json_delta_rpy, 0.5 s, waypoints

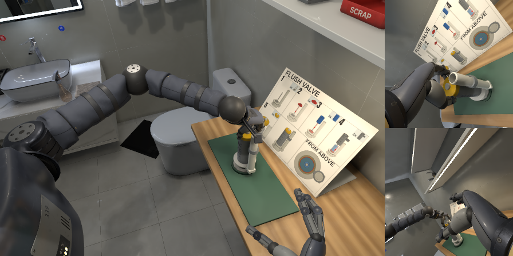R 548 -106 349, -13 99 -5, 89 14 43, 96, tips 15 -12 123, 21 106 124, 4 106 125, -13 107 122, -28 104 102. L 675 260 186, -5 28 -96, -96 -27 -3, 49, tips 11 -14 124, 24 -77 125, 8 -78 124, -10 -43 56, -22 -42 51. Camera 354 -308 819, 16 71 -68, 96 -28 -7

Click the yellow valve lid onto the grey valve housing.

{"right": {"position": {"x": 3.0, "y": 0.8, "z": -0.8}, "rotation": {"roll": -0.1, "pitch": 0.1, "yaw": 0.0}}, "left": {"position": {"x": -0.8, "y": 0.7, "z": 7.5}, "rotation": {"roll": -0.1, "pitch": 1.3, "yaw": -0.4}, "grip": 0.36, "thumb": {"thumb_x": 13.0, "thumb_y": -63.4, "thumb_z": -33.5}, "index": {"index_x": -4.0, "index_y": 33.4, "index_z": -10.4}, "middle": {"middle_x": -2.8, "middle_y": 32.8, "middle_z": -13.0}, "ring": {"ring_x": -0.9, "ring_y": 0.1, "ring_z": 0.3}, "little": {"little_x": 0.8, "little_y": 0.0, "little_z": 0.3}}}
